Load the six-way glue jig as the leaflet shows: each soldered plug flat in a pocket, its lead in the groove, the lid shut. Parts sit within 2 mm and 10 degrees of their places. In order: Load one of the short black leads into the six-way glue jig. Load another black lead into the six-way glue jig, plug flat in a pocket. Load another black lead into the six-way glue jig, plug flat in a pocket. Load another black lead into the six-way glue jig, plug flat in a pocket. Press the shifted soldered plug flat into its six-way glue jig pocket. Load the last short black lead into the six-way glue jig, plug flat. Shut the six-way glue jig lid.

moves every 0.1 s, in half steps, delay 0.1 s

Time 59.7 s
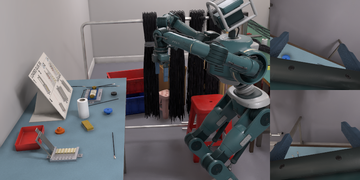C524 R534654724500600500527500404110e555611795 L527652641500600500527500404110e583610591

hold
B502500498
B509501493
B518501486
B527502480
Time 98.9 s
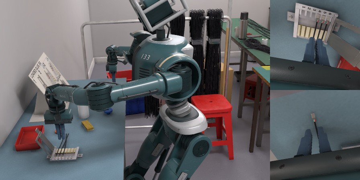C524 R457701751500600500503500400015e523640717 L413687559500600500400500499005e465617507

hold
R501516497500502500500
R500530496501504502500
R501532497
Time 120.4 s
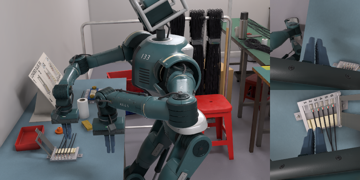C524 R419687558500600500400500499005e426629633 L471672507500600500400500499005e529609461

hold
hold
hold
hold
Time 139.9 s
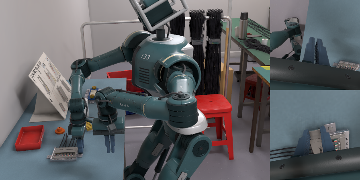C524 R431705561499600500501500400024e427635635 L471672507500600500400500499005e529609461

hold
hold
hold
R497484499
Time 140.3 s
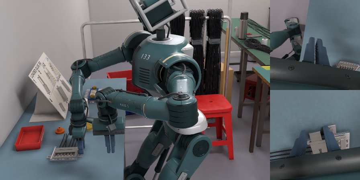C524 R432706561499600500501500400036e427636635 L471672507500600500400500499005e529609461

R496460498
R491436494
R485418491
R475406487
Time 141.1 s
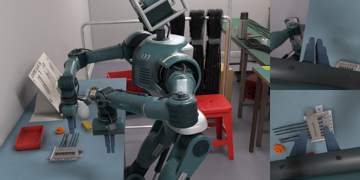C524 R425674557500600499501499400036e425620632 L471672507500600500400500499005e529609461

R492476495
hold
hold
hold
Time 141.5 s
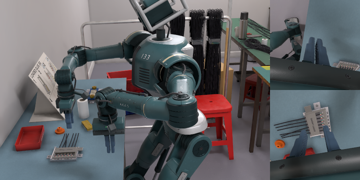C524 R424671556500600500501500400036e425618632 L471672507500600500400500499005e529609461

hold
hold
hold
hold
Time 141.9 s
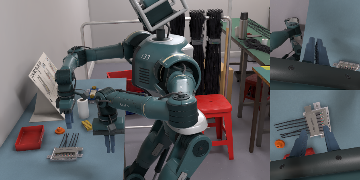C524 R424671556500600500501500400036e425618632 L471672507500600500400500499005e529609461

hold
hold
hold
hold
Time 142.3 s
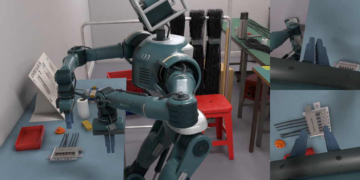C524 R424671556500600500501500400036e425618632 L471672507500600500400500499005e529609461

done
